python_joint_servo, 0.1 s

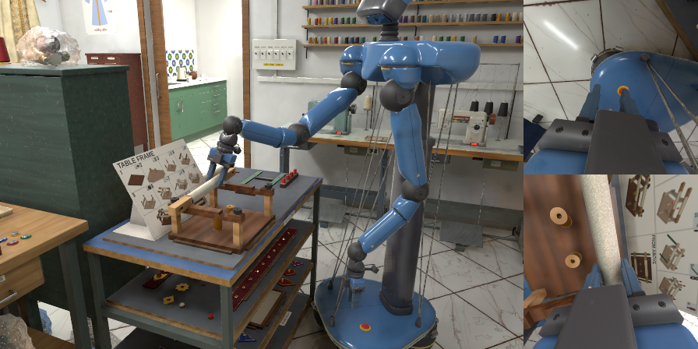R joints -27 53 57 -5 -90 -36, 710 83 945, 33 7 -94, 84 -48 26, 37. L joints -2 -23 69 0 -46 2, 176 213 457, 0 0 -100, 0 -100 0, 38. Torso joints 612. Base. Camera 710 1542 1436, -12 -95 -30, -99 12 0
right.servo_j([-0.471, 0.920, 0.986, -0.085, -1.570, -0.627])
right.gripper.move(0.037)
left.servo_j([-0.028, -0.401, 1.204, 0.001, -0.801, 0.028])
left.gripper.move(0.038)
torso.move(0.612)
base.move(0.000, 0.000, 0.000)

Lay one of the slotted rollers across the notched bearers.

right.servo_j([-0.470, 0.914, 0.986, -0.082, -1.560, -0.626])
right.gripper.move(0.000)
